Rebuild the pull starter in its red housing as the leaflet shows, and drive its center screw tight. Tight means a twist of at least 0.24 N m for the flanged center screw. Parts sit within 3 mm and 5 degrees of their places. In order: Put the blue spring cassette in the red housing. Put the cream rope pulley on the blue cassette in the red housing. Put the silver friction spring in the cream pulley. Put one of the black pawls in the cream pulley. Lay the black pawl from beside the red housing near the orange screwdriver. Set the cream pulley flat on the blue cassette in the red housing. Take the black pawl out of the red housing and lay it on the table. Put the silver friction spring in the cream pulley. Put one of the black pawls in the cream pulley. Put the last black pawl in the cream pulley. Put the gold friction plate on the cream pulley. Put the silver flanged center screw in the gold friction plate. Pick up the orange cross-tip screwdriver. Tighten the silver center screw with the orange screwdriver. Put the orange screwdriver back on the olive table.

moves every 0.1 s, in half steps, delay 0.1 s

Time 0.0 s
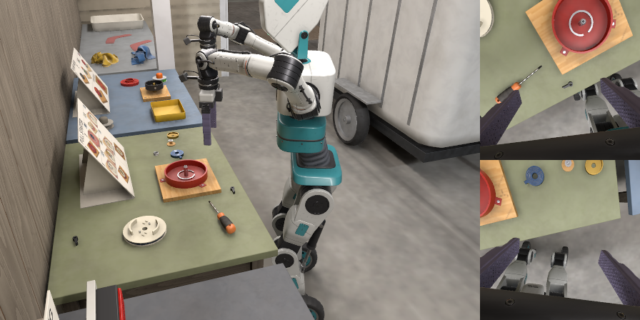C530 R468657666500600500507500600128e500614730 L475665569500600500507500600128e532593521

hold
B504500504
B516500514
B531501527
L493504498 B544502539
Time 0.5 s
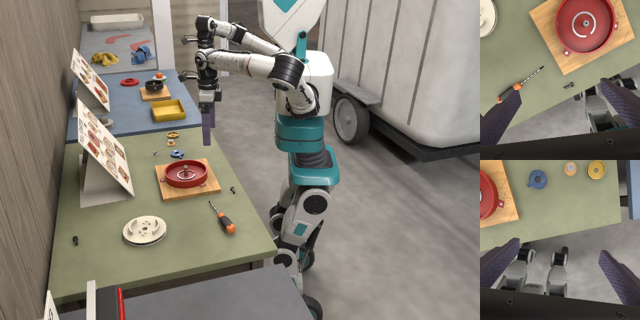C530 R463657664499600500505500600128e496614729 L473664567499600500504500600128e531593520

R493504498 L495504497 B552502547
B556502551
B555502550
B550502545
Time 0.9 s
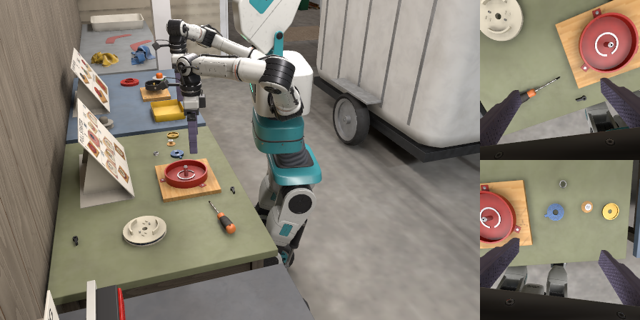C530 R436658647500600500490500600128e462614717 L460665553500600500490500599128e526593515

B540502536
B527501524
B512500511
L503496503
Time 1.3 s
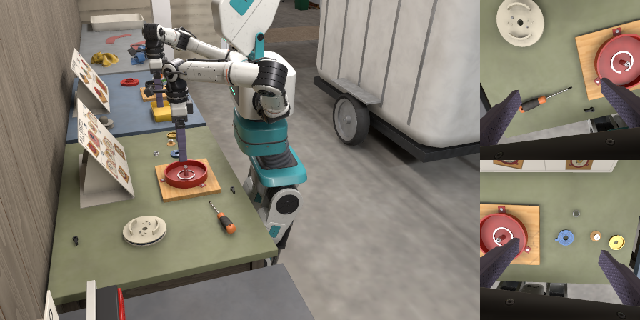C530 R420658634500600500480500598128e435614704 L453665542500600500480500598128e521593511

hold
R502498501
hold
hold
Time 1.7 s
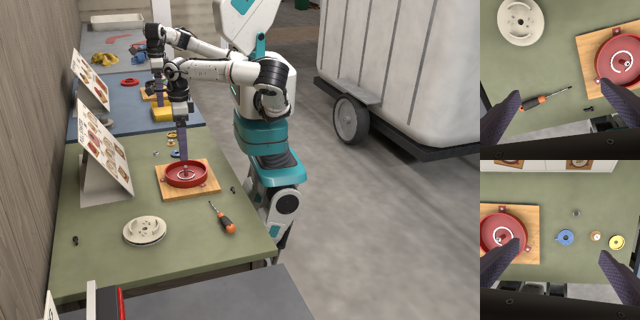C530 R421657634500600500480500598128e435614704 L453665543500600500480500598128e521593511

hold
R505526505500518500460e506494515 L535524468500482500488
R511556509500538500460e507498527 L570550435500464500500
R518580512500554500460e503514532 L583558426500458500500
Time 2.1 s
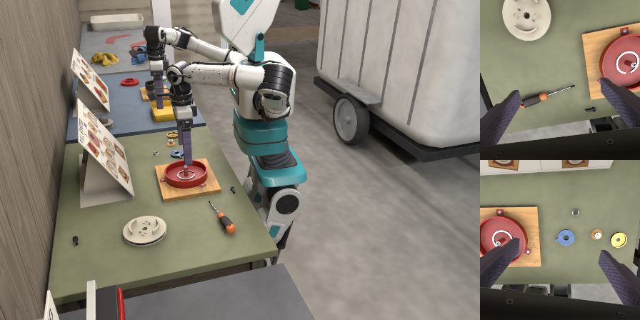C530 R421662635500600500490500600128e435613706 L458669538500600500471500596127e525595509

R519594516500564500500 L579556431500460500500
R512576515500550500465 L554542454499472498500
R506544509500530500500 L532524473499484498500
R506528507499520498500 L523516479498488499500
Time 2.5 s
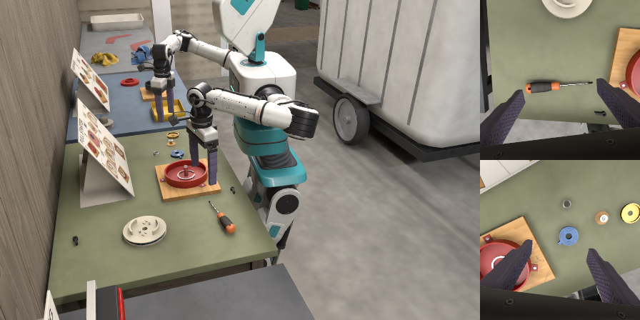C530 R424678638499600500529500596088e435618712 L472679526499600501448499585116e542620498

R507528504499518498500 L520516482498490499500e521516501
R505528505500520500500 L521516480498490499500e542456516
R504528507500520500500 L525512479498488499500e543452519
R505528505500518500500 L524514481499488498500e536466517
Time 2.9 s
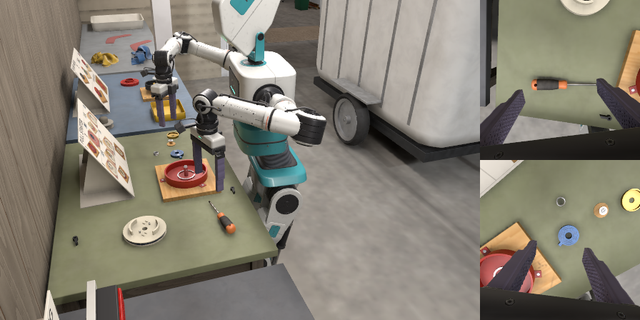C530 R426685639500600500543500590074e435620713 L477682521499600500441500581116e547624498

R505540505500526500500 L530522473499484498500e544462523
R511568511500546500500e495540514 L550536455500474500500
R517592516500562500500e495548514 L554542446500468500500
R516604514498570501500 L511532466500476500500
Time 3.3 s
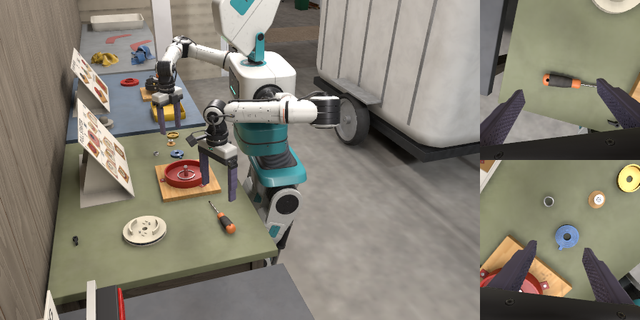C530 R428697641500600500567500574074e434625715 L486689513500600500429500570116e558615504

R514602513500568500500 L460518490500488500500
R508578508500552500500 L428514501499492498500
R503550503500534500500 L418514502498492499500
R503530503500520500500 L419516501498490501500
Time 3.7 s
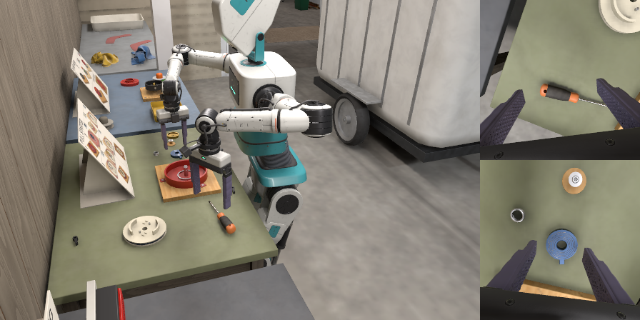C530 R430716644500600500592500538074e434635717 L476693511501600500422501562116e553619501

L428516501501490502500e411654477
R500502500500502500500 L434516501501490502500e415620498
L428512503498492501500e411580508
L412520503498490501500e404552514
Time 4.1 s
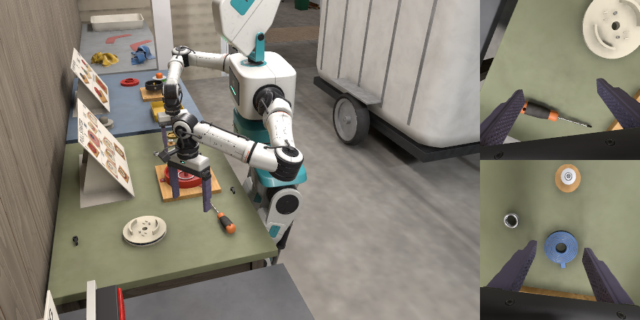C530 R430719644500600500595500532074e433637717 L460696511500600501417500556116e533650495

L395526504498488501500e401530519
L391530505498486501500e406510521
L395534502499486502500e412506526
L399544501499486502500e420514532
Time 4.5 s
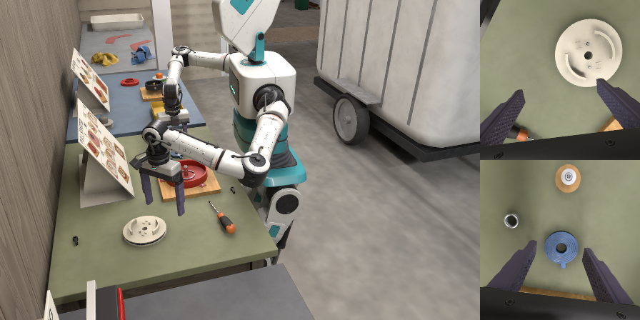C530 R430719644500600500595500532074e433637717 L438702512501600501412501548116e510657499

L413552501499488502500
R500500500 L442550499499490504500
L471542500499494504500
L491524498
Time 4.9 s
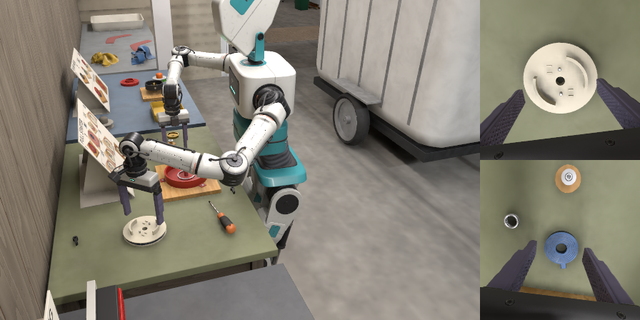C530 R430719644500600500595500532074e433637717 L422713512501600501408501540116e495661506

hold
hold
R502512499
R504524499498498501500
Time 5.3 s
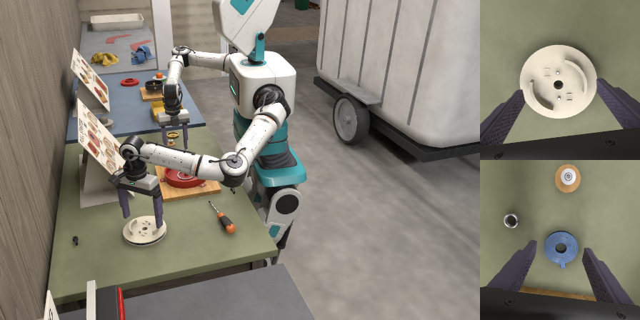C530 R430719644500600500595500532074e433637717 L422715512500600500408500539116e495662507

R502524499
R500516500500500500500
R500508500
R500504500
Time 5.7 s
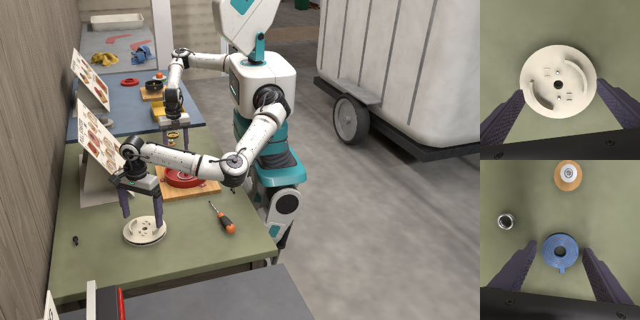C530 R431724644500600500594500533074e433639717 L422715512500600500408500539116e495662507

hold
hold
R500498500500500500471
hold
R500500500
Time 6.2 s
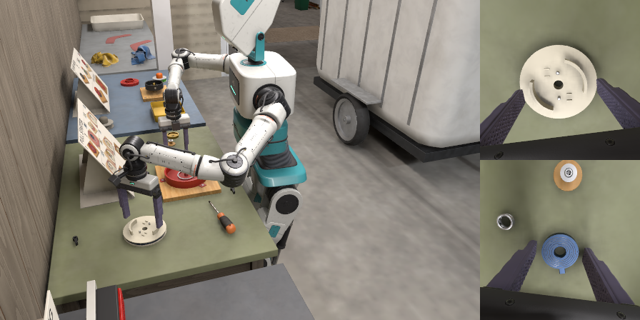C530 R431724644500600500594500533074e433640717 L422715512500600500408500539116e495662507

hold
hold
hold
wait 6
R502484501
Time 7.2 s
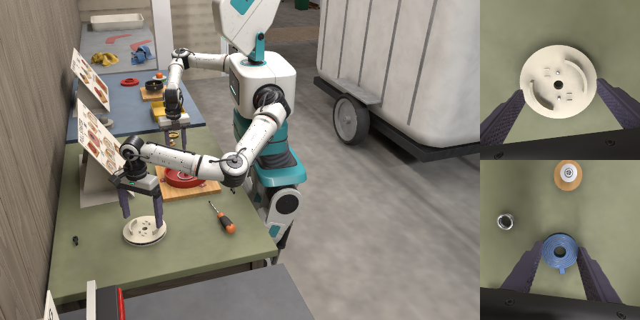C530 R431724644500600500594500533055e433640717 L422715512500600500408500539116e495662507

R502462499500496500500
R503434489500478500500
R507418473500456500500
R514418446500444500500e489454451
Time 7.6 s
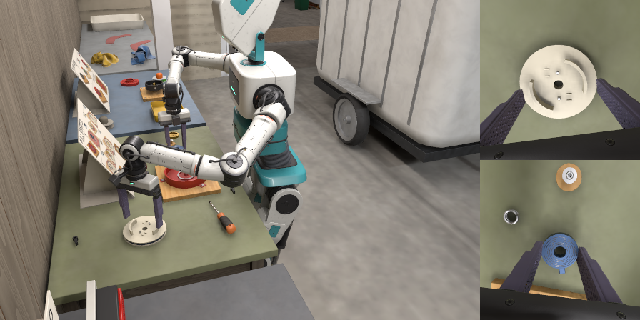C530 R431716643500600500592500540055e433636717 L422715512500600500408500539116e495662507

R524432421500440500500e483460424
R530452403500438500500e483476405
R531468394500438500500e487486392
R533484392500438500500
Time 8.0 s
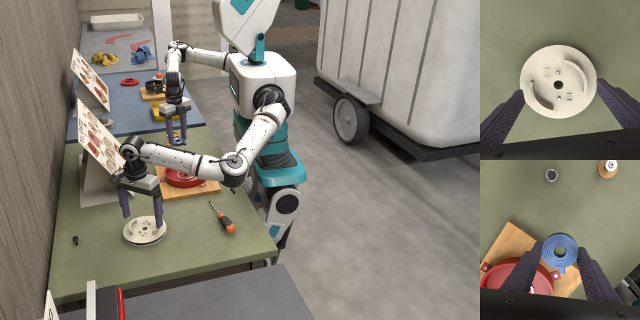C530 R436701627500600500565500576055e430628702 L422715512500600500408500539116e495662507

R534496389498438501500
R534508389498438501500
R530520397498440501500
R521530426498454501500
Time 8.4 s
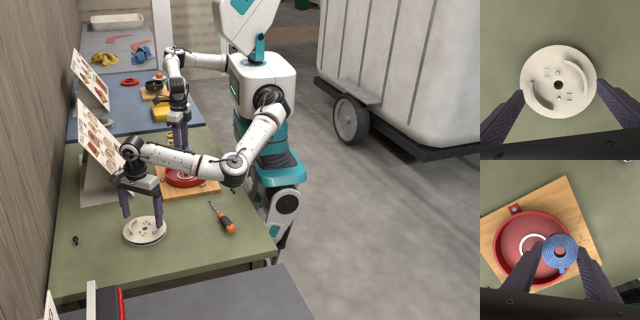C530 R444699603500600501522499598055e431628676 L422715512500600500408500539116e495662507

R511534458498468501500
R504524482496484501500
R501508496498496501500
hold
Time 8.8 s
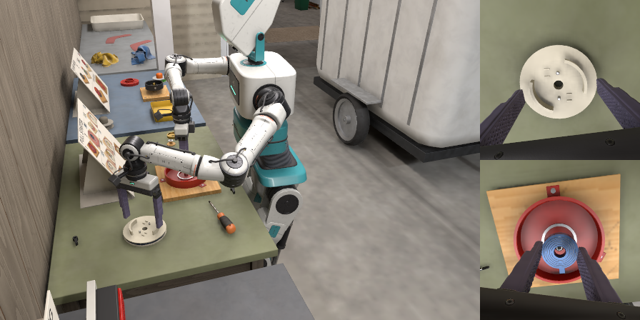C530 R447705591500600500496500600055e433632665 L422715512500600500408500539116e495662507

R500500500
hold
R500504500
R502506499
R502508499500498500500
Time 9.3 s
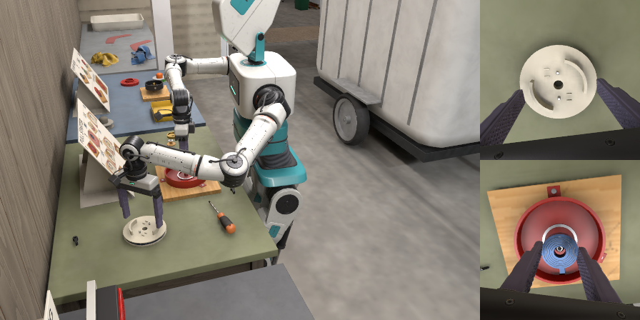C530 R447706591500600500496500600055e433633665 L422715512500600500408500539116e495662507

R501510502
R501510502
R500510500
R500510500
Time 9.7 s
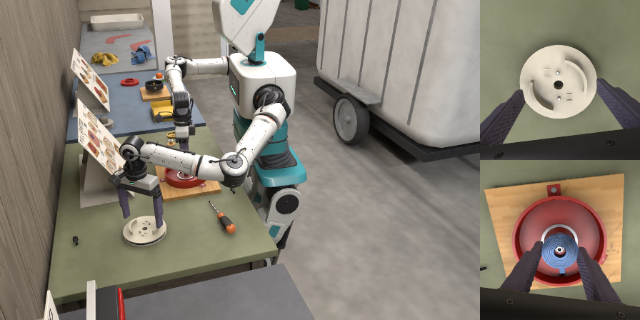C530 R448708591500600500495500600055e433634665 L422715512500600500408500539116e495662507

R500512500
R500512500
R500510500
R500510500
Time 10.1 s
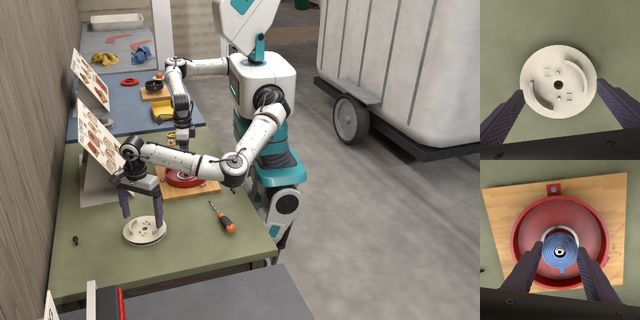C530 R448710591500600500495500600055e433635665 L422715512500600500408500539116e495662507

R500510500
R500510500
R500510500
R500510500
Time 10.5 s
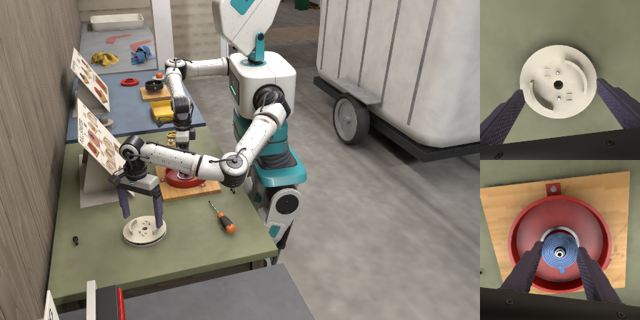C530 R448713591500600500495500600055e433636665 L422715512500600500408500539116e495662507

R500510500
R500512500
R500512500
R500510500
